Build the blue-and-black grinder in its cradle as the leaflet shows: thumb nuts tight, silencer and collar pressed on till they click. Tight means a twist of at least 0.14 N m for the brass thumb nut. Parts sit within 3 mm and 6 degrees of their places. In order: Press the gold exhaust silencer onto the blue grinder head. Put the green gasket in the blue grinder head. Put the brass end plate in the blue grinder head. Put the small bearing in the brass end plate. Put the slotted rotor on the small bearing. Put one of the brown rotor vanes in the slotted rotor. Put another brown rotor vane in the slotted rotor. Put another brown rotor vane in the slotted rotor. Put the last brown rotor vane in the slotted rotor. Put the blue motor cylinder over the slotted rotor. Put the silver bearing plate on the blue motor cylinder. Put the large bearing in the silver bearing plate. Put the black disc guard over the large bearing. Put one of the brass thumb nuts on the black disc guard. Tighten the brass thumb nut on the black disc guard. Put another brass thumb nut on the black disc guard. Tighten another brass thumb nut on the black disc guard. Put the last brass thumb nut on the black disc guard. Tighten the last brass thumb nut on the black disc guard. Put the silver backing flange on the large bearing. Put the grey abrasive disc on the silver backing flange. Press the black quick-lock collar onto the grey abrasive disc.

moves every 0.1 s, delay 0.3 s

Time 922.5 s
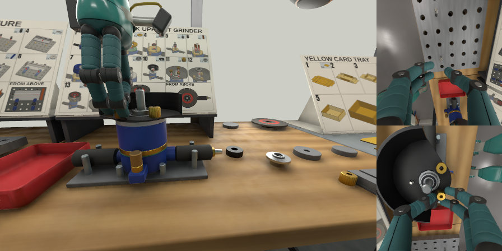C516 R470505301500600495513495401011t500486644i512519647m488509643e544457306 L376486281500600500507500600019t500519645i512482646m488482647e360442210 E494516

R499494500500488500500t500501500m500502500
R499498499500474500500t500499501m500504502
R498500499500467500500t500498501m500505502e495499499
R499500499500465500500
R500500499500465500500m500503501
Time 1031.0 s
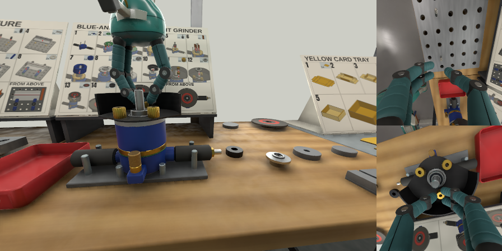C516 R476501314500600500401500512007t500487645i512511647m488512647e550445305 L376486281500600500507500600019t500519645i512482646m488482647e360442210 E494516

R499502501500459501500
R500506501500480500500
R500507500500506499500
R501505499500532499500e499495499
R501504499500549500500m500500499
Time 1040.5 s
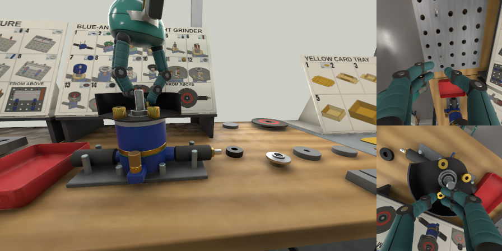C516 R477501314500600500420500441006t500488645i512511646m488511646e550449306 L376486281500600500507500600019t500519645i512482646m488482647e360442210 E494516

R500499499500532499500i500501501
R501495500500509500500
R501496501499481500500
R500498501499459500500m500498500e499504501
R499500501500449500500
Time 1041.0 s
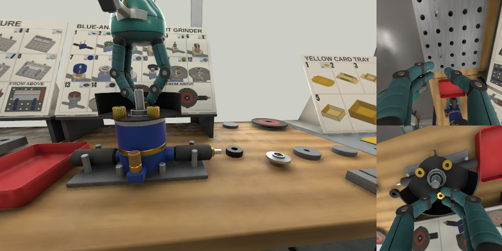C516 R477501314500600500401500512007t500488645i512511647m488512647e550447305 L376486281500600500507500600019t500519645i512482646m488482647e360442210 E494516

R500500502500451501500m500499499
R500504501500469501500e500504501
R500508500500492500500
R501506499500520499500
R501504499500542499500
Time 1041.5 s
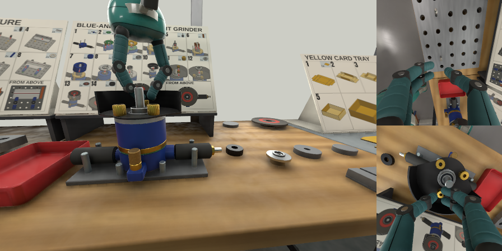C516 R477499314500600500415500447006t500488645i512512647m488511647e550449306 L376485281500600500507500600019t500519645i512482646m488482647e360442210 E494516

R501503499500552499500i500499499e500495499
R501502498500551499500
R501499499500532500500
R501495500500509500500
R500495501500481500500m500498500
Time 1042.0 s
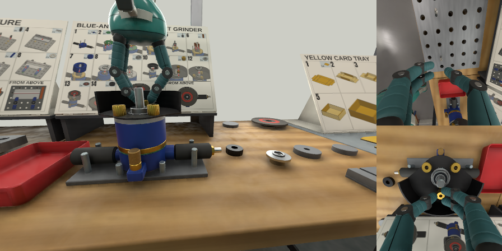C516 R477501314500600500400500495007t500488645i512512647m488512646e550447306 L376486281500600500507500600019t500519645i512482646m488482647e360442210 E494516

R500498501500459500500m500498500e499501500
R500500501500449500500m500499500
R500500501500451500500
R500501501500469500500
hold
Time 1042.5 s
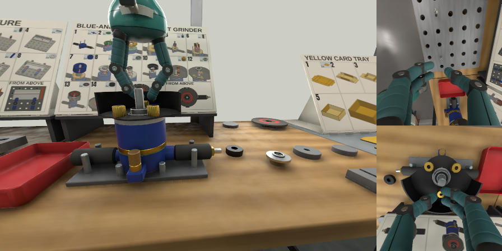C516 R477500314500600500404500473006t500488645i512511646m488511647e550447305 L376486281500600500507500600019t500519645i512482646m488482647e360442210 E494516

Rm500501500
hold
R500501500
R500505500
R500508500500503500500
R501506499500521500500
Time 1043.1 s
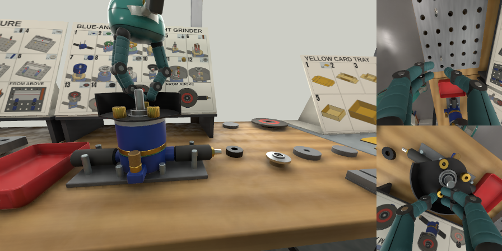C516 R477500314500600500421500439006t500488645i512511646m488510646e550449306 L376486281500600500507500600019t500519645i512482646m488482647e360442210 E494516

R501503499500542500500i500500501m500500501e501494499
R501503498500552500500i500501501m500500501
R500502498500550499500
R500498499499532499500m500498500
R500495500499509500500
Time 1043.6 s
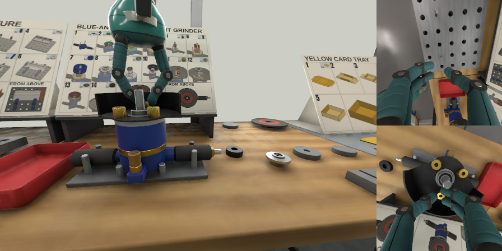C516 R477502314500600500406500467006t500488645i512510646m488512646e551449306 L376486281500600500507500600019t500519645i512482646m488482647e360442210 E494516

R501495501500481501500i500501501m500496499
R501497502500458501500m500496499e502500500
R500500502500449500500m500499499
R499500501500451500500i500499499m500499499
R500504500500469500500
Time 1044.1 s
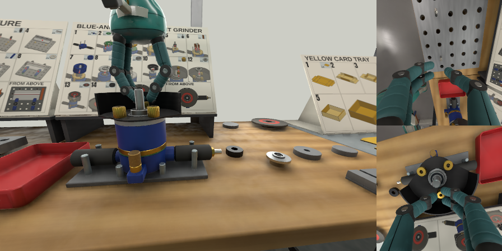C516 R477500314500600500400500501006t500488645i512511647m488512647e551448305 L376486281500600500507500600019t500519645i512482646m488482647e360442210 E494516

R500507500500492500500
R500506499500520500500
R501504499500542499500e501495499
R501503499500552499500i500501501e500494499
R501502498500551499500
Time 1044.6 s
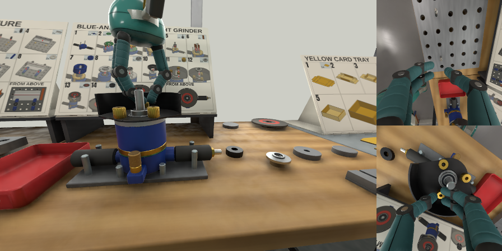C516 R477501314500600500420500441006t500488645i512510646m488511646e550450306 L376486281500600500507500600019t500519645i512482646m488482647e360442210 E494516

R501499499500532500500
R500495500500509500500m500498500
R500495501500481500500i500501500
R500498501500458500500e501501500
R500500502500449500500
